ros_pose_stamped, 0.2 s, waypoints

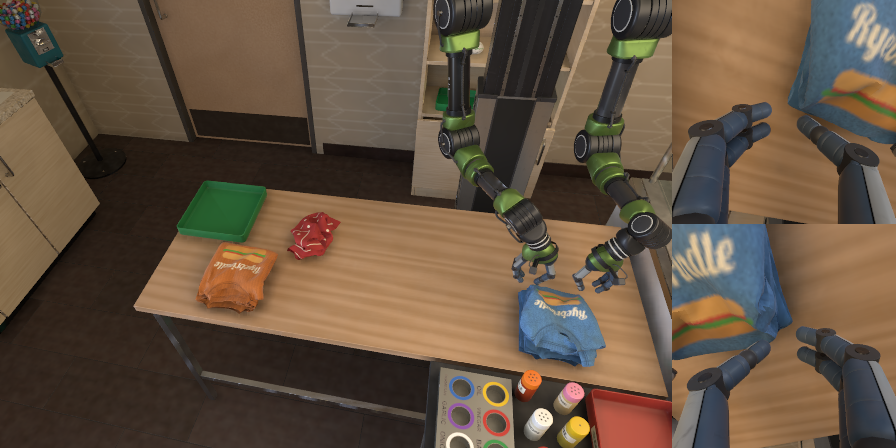R 476 65 91, 3 0 -100, -23 -97 -1, 26, tips 0 -22 145, 12 20 146, -12 20 147. L 478 229 92, 3 0 -100, 21 -98 0, 26, tips 0 22 146, 12 -21 147, -12 -21 147. Base. Camera 1345 -262 1190, -66 -18 -73, -21 98 -6
right_pose: {position: {x: 0.4762, y: 0.0655, z: 0.0915}, orientation: {x: -0.993, y: 0.117, z: -0.014, w: 0.002}}
right_gripper: {position: 0.0258}
right_thumb: {thumb_x: 0.0000, thumb_y: -0.0224, thumb_z: 0.1455}
right_index: {index_x: 0.0115, index_y: 0.0204, index_z: 0.1464}
right_middle: {middle_x: -0.0115, middle_y: 0.0204, middle_z: 0.1467}
left_pose: {position: {x: 0.4778, y: 0.2289, z: 0.0921}, orientation: {x: 0.994, y: 0.107, z: 0.015, w: 0.000}}
left_gripper: {position: 0.0255}
left_thumb: {thumb_x: 0.0000, thumb_y: 0.0218, thumb_z: 0.1460}
left_index: {index_x: 0.0115, index_y: -0.0208, index_z: 0.1469}
left_middle: {middle_x: -0.0115, middle_y: -0.0208, middle_z: 0.1469}
base: {forward: 0.0000, left: 0.0000, turn_left: 0.000}

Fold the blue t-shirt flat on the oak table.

right_pose: {position: {x: 0.4743, y: 0.0641, z: 0.1135}, orientation: {x: -0.993, y: 0.110, z: -0.032, w: 0.002}}
right_gripper: {position: 0.0262}
right_thumb: {thumb_x: 0.0000, thumb_y: -0.0223, thumb_z: 0.1455}
right_index: {index_x: 0.0115, index_y: 0.0205, index_z: 0.1464}
right_middle: {middle_x: -0.0115, middle_y: 0.0207, middle_z: 0.1467}
left_pose: {position: {x: 0.4750, y: 0.2299, z: 0.1135}, orientation: {x: 0.994, y: 0.103, z: 0.032, w: 0.005}}
left_gripper: {position: 0.0254}
left_index: {index_x: 0.0115, index_y: -0.0209, index_z: 0.1468}
left_middle: {middle_x: -0.0115, middle_y: -0.0204, middle_z: 0.1468}
base: {forward: 0.0000, left: 0.0002, turn_left: 0.000}
